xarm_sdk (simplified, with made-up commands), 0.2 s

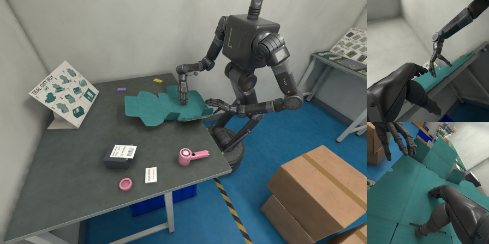R 358 -77 815, 2 3 -100, 25 97 3, 96, tips 15 -10 123, 21 106 124, 4 106 125, -12 107 122, -28 104 102. L 212 72 812, 67 -48 -57, -47 33 -82, 96, tips 15 13 123, 21 -104 125, 4 -107 125, -13 -107 122, -28 -102 103. Base. Camera 735 919 1569, -25 -69 -68, -94 33 2
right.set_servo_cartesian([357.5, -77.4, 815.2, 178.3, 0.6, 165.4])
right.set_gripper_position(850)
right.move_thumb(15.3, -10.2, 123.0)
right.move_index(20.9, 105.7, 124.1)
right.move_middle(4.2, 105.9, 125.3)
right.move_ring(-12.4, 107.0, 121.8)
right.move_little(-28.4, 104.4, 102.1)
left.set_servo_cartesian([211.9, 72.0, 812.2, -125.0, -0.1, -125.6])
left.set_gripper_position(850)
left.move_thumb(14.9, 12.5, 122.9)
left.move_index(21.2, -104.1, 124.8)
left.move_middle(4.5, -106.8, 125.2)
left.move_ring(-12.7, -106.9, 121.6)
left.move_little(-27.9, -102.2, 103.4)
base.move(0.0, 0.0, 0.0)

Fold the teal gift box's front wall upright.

right.set_servo_cartesian([354.0, -78.8, 804.6, 179.0, 0.1, 165.8])
right.set_gripper_position(761)
right.move_thumb(14.7, -5.2, 124.1)
right.move_index(20.9, 105.1, 124.4)
right.move_middle(4.9, 104.1, 127.1)
right.move_ring(-12.9, 107.2, 121.6)
right.move_little(-28.2, 104.7, 102.6)
left.set_servo_cartesian([249.0, 49.0, 817.1, -122.1, 0.0, -125.8])
left.move_thumb(15.2, 12.0, 123.0)
left.move_index(21.4, -105.9, 124.1)
left.move_middle(4.4, -106.7, 125.2)
left.move_ring(-12.4, -107.0, 121.3)
left.move_little(-28.6, -105.2, 101.3)
base.move(0.1, -0.1, 0.0)
